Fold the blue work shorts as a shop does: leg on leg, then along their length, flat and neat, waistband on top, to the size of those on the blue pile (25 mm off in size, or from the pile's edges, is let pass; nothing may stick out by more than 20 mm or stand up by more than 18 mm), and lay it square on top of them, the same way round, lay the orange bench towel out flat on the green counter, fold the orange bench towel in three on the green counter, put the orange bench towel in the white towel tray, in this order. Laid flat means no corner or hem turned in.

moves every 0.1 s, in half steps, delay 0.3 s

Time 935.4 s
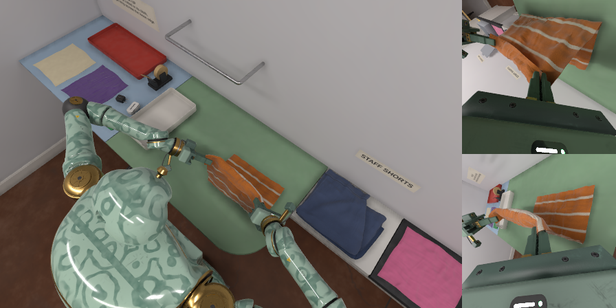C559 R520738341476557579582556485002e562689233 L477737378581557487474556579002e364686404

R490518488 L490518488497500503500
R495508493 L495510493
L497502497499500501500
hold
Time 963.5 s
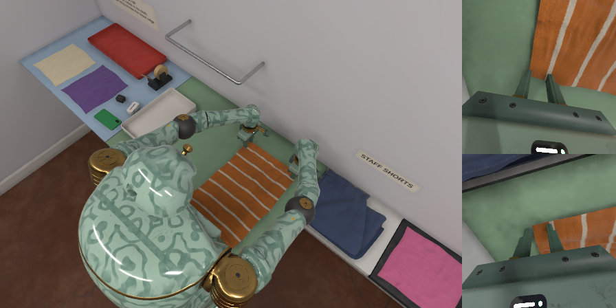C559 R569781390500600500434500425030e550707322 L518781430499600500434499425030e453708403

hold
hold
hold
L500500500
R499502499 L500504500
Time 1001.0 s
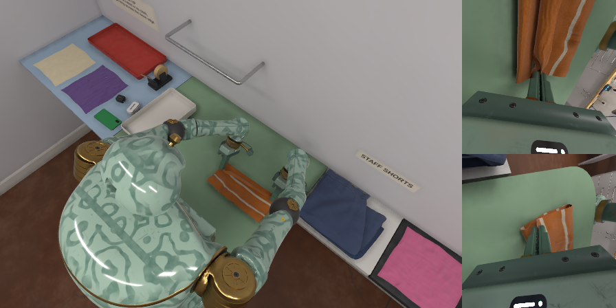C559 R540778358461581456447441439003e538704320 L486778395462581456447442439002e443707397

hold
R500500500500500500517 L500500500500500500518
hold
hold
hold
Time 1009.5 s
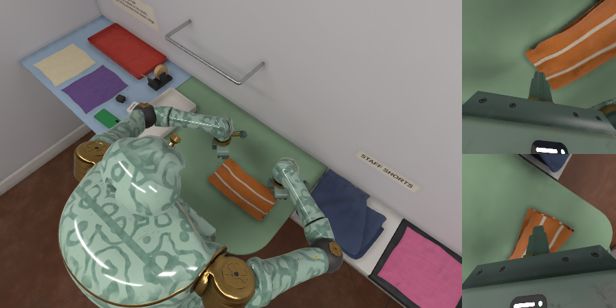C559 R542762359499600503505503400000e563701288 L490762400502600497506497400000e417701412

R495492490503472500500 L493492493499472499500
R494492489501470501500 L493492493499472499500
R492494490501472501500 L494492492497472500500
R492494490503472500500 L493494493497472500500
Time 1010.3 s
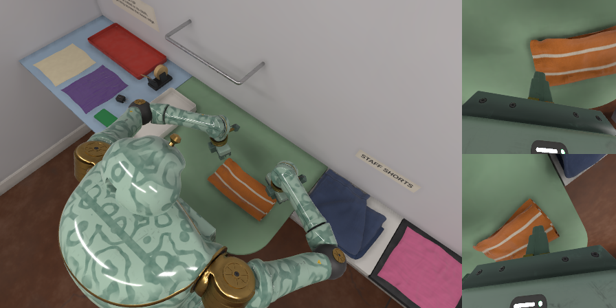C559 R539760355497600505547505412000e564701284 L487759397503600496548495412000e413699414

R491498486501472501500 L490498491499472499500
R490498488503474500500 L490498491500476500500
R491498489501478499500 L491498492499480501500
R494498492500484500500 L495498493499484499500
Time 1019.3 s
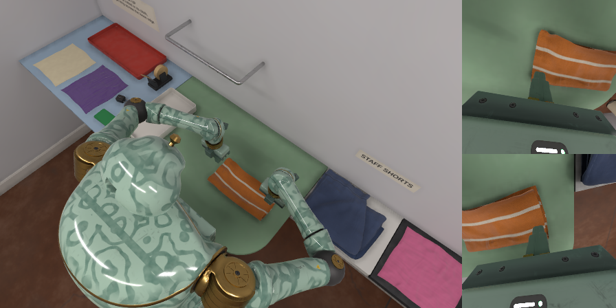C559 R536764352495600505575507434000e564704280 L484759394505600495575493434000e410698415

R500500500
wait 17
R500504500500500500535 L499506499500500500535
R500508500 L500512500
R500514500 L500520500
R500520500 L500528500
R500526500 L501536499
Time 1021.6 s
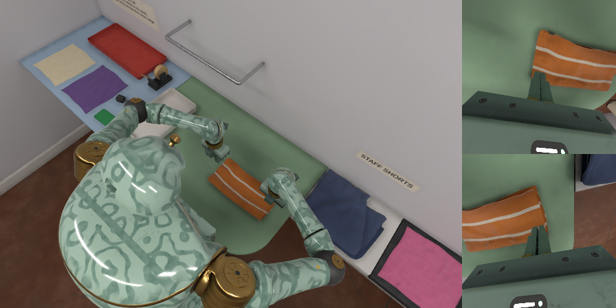C559 R537764352495600505575507434032e563704281 L484760394505600495575493434030e410699414

R500528500 L503538500e502528486
R500528500 L503540500
R501528501 L500540500
R501526501 L500536500
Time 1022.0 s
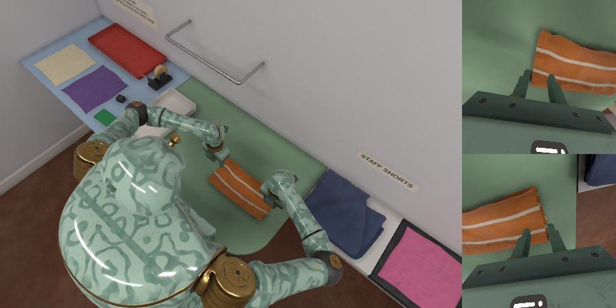C559 R537769352495600504575507434035e562707280 L484766394505600495575493434035e410703412

R500522500 L501530499
R500516500 L503522500
R500512500 L501516499500498500500
hold
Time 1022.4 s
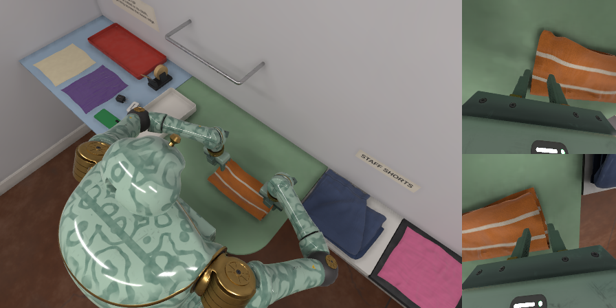C559 R537775352495600504575507434035e560709281 L484775394505600495575493434035e411707410

hold
hold
hold
R500502500500500500504 L500502500500500500504
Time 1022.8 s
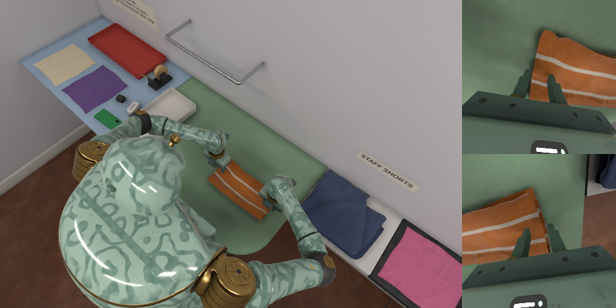C559 R537778352495600504575507434035e560710281 L485778394505600495575493435035e411709409

R500504500 L501504499
R497506500 L503508497
R497508500 L503510497
R499508501 L504510496
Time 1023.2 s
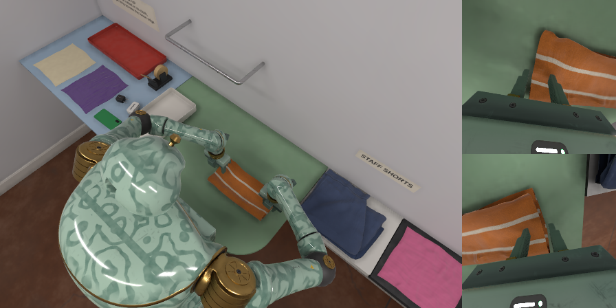C559 R537778352495600504575507434039e559710281 L485778394505600495575493435039e411709409

R499508501 L504508496
R499508499 L503508497
R499504499 L501506499
hold
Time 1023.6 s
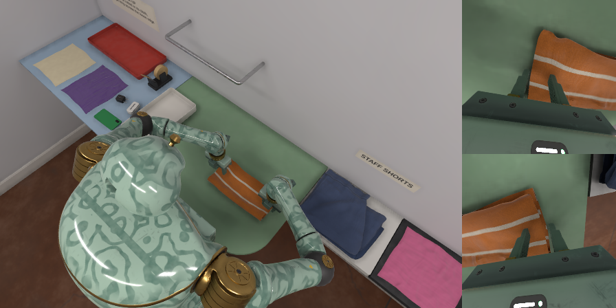C559 R537780352495600504575507434039e559711281 L486780393505600495575493435039e412710408

R499500501
hold
hold
hold
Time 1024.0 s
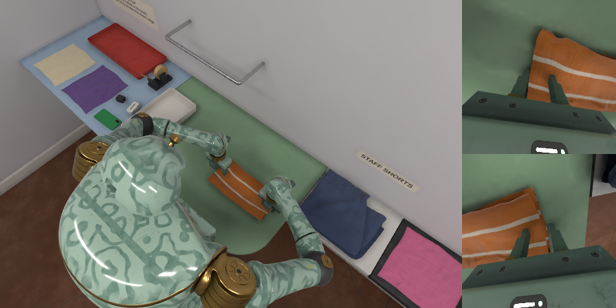C559 R537781352495600504575507434039e558712281 L486781393505600495575493435039e413710407

R501500499 L500502500
R501504499 L500504500
R500506500 L499504499
R497504500 L499504499
R499506499 L500504500
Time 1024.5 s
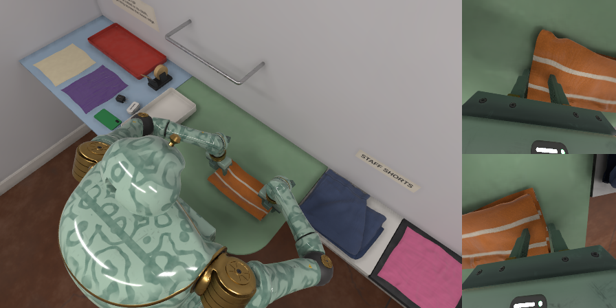C559 R537781352495600504575507434039e558712281 L486782393505600495575493435039e413711407

L500506500
hold
hold
R497504500
hold
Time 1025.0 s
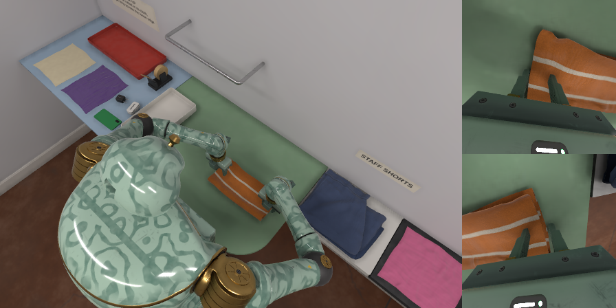C559 R537782352496600505575506434039e558712281 L486782393505600495575493435039e413711407

hold
R497504500500500503497 L501504499500500500497
R496504502 L503504497500500500497
R493504505501500501497 L504504496499500499497
R492504506 L504504496
R493504505500500503497 L504504496500502500497
R493504505500500503497 L505504494
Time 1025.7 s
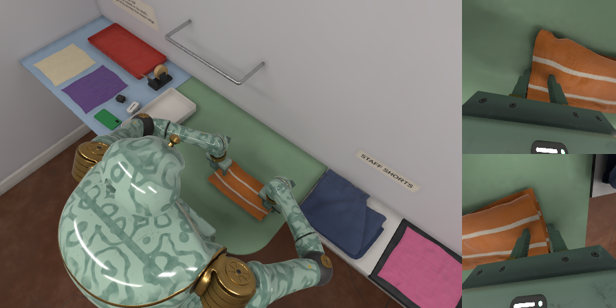C559 R537782352495600504575506434036e558712281 L486782393505600496576494435034e413711407

R495504506501500501497 L505504494500500500497
R493504505 L504504496
R493504505501498501497 L503504497499500499497
L504504496
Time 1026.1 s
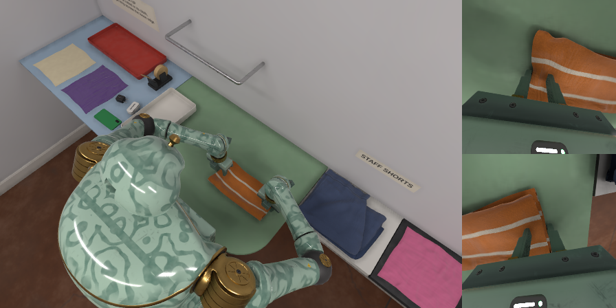C559 R536782353495600504575506434031e558712282 L487782392505600496575494434029e414711407

R495504506500500500497 L504504496500500500497
R495504506 L504504496
R494504503499500501497 L503506497500500500497
R496504502 L503506497
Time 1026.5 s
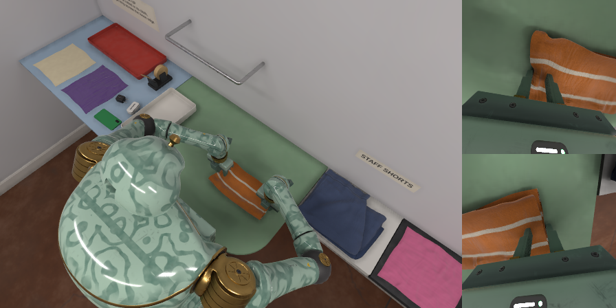C559 R535782354495600505575507434028e557713283 L488782391506600495575493435025e415711406

R496506502500500500497 L503504494501500501497
R496506502 L503504494
R496506502500500500497 L504506496499500501497
hold
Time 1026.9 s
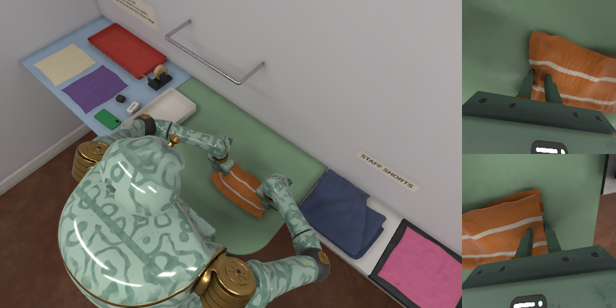C559 R534782355495600505575507434023e557713284 L489782391506600495575493435021e415711406

R500504500499500501497 L499504499500500500497
L499504499
R501506499500500500497 L500504500500500500497
hold
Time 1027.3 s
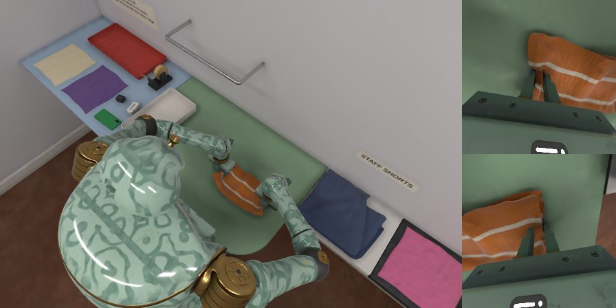C559 R533782355495600505575507434019e557713284 L489782390505600495575493435017e416711406

R500506497499500499497 L500506500499500501497
hold
R501506499499500499497 L500506500501500501497
L499506499501500501497
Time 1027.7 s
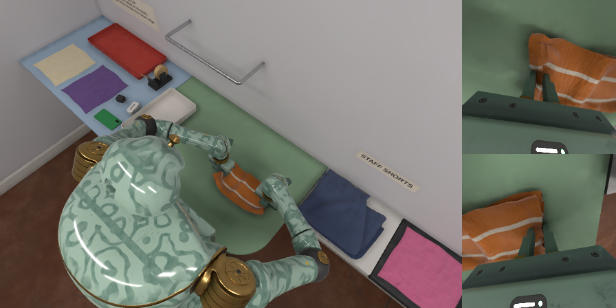C559 R533782356495600506575508434017e557713284 L489782390506600495575492435014e416711406

R503506497499500501497 L497506500500500500497
L499506501500500500497
R501506499499500499497 L500506500501500501497
L500506500501500501497
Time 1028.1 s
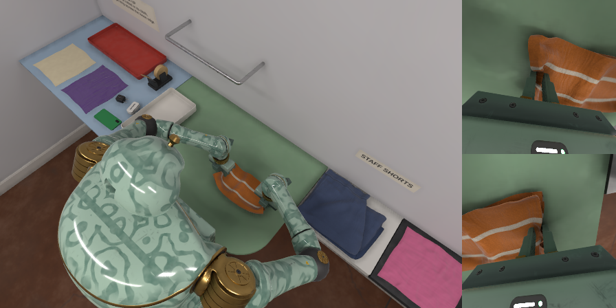C559 R533781356495600505575507434015e557713284 L489782390505600495575493435014e416711406

R501506499499500499497 L499506501499500501497
R501506499500500500497 L497506500499500501497
R501506499500500500497
hold
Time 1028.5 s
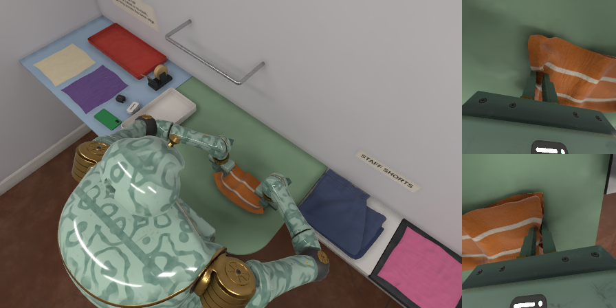C559 R533781356495600505575507434013e557713284 L489782390506600496575493434014e416711406

R503506497497500500494 L500506500501500501490
R503506497497500500494
L499504501500500500494
R503506497 L497504500500500500494
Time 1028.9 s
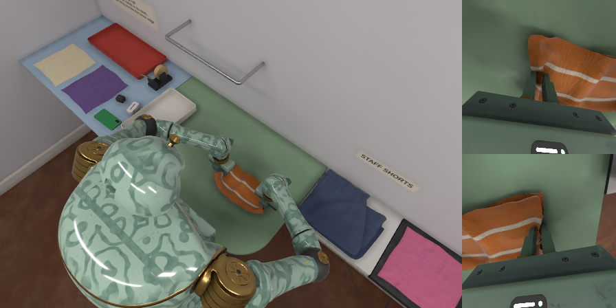C559 R533781356495600506575508434005e557713284 L489782390506600495575493435011e416711406

R501504499 L499504499500500500495
hold
L500504500
hold
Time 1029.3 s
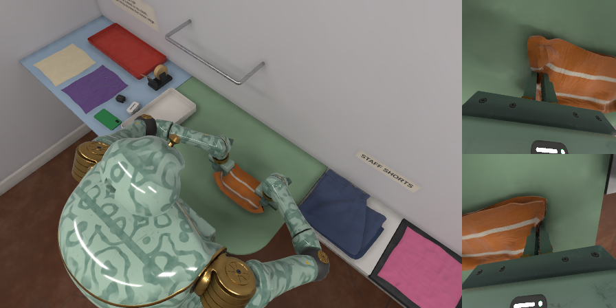C559 R533781356494600505575508434005e557713284 L489782390506600495575493435011e416711406

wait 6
R501502499 L500502500
R501500499 L500498500500500503500
R501496499500500497500 L501494499
R500492497498500496500 L501490496501500501500
R499488499497500497500 L500486497503500503500
R497484500497500497500 L501484499503500503500
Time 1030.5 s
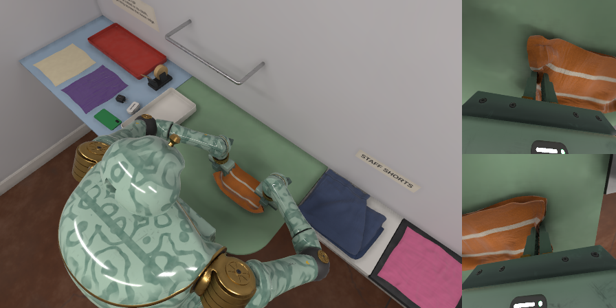C559 R533781356495600505575507434005e557713284 L489782390505600495575493435011e416711406

R499484501 L501484499
R497484503499500499500 L501484499503500503500
R496484502497500497500 L501484499
R497484500 L503484497503500503500
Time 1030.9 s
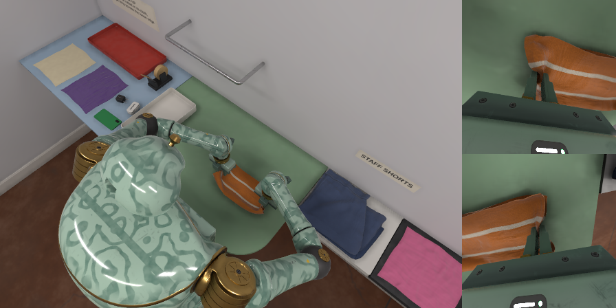C559 R533778356497600503575504434004e558711286 L490779390503600497575495434011e417710407

R499484501497500497500 L501484499
R499484501 L500484497500500503500
R497486500497498497500 L500486497502500504500
R499488499 L501488499
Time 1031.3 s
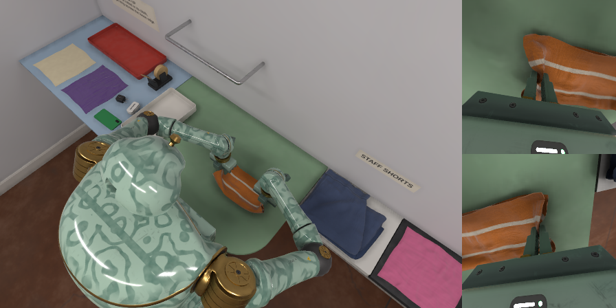C559 R533775356498600502575502434004e558709288 L490775389502600499575498434011e419708408

R499490501 L501490499
R500494500 L501492499
hold
R499498499
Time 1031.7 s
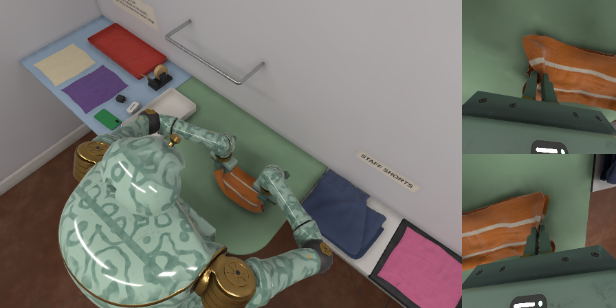C559 R532772356500600500576500435004e559708289 L490773389500600500575500434011e420706408

hold
hold
R500496500 L499496499
R500492500 L499490499
R499484499 L500484500
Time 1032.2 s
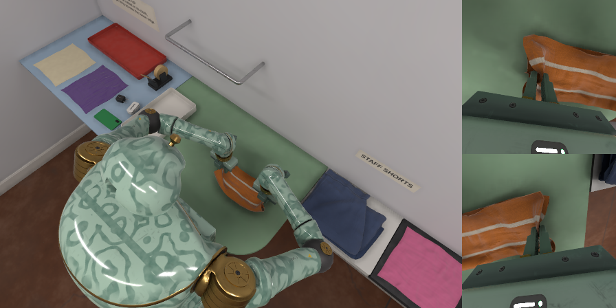C559 R532771356500600500576500434004e559708289 L491772389500600500575500434011e421706409

R499480499 L501480499
R499476499500500497500 L501476499501500501500
R497472500 L501474499
R497472500 L501472499
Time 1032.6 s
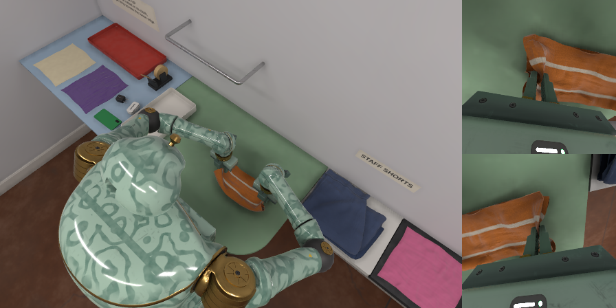C559 R532769356500600500575500434004e560706289 L491769389500600500575500434011e421704409

R497472500 L500470497
R499472501 L501470499
R497472500 L501472499
R499472499 L501472499
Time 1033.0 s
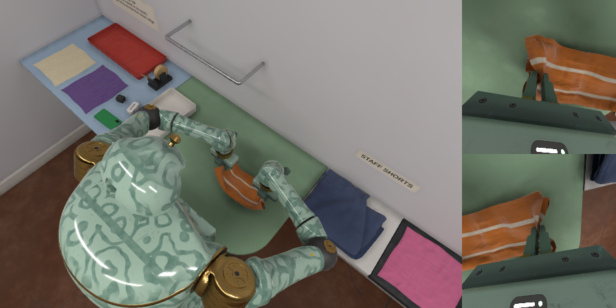C559 R532764356501600500575499434004e561704290 L491765389499600500575501434011e422702411

R499472499 L501472499
R499470501 L501472499
R497472500 L500472500500502500500
R497474500 L500474497
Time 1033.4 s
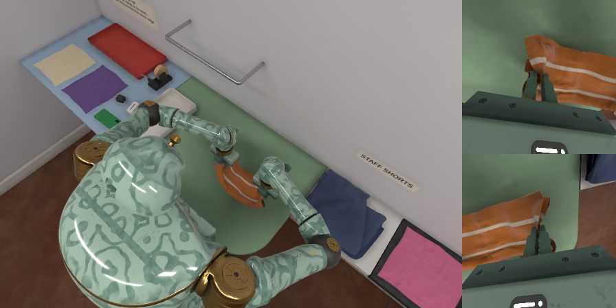C559 R531757357501600500575499434004e563699291 L491758389499600500576501434011e423697412

R499478499 L501478499
R500484500 L501484499
R500488500 L500488500
hold
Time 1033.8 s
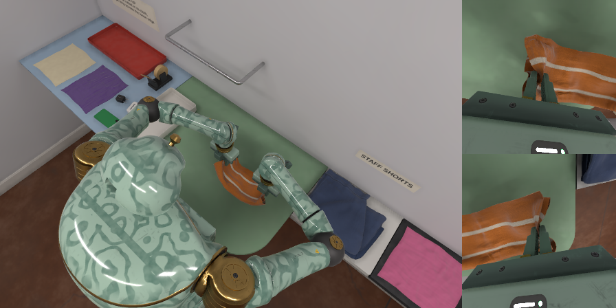C559 R531751357501600500575499434004e564696292 L492752388499600500575501434011e423694414

hold
hold
hold
B500502500
